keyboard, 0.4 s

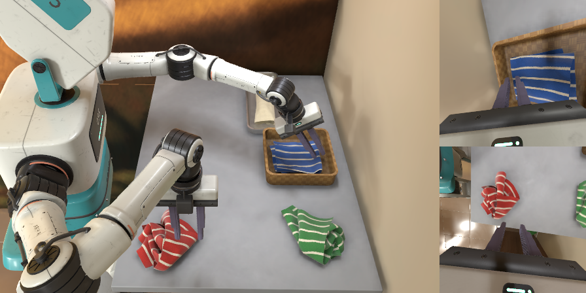R -68 796 566, 0 100 0, 100 0 0, 39. L 296 896 931, 51 86 0, -86 51 1, 16. Base. Camera 938, 0 68 73, 100 0 0

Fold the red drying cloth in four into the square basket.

L> a6 r36 w1 l1
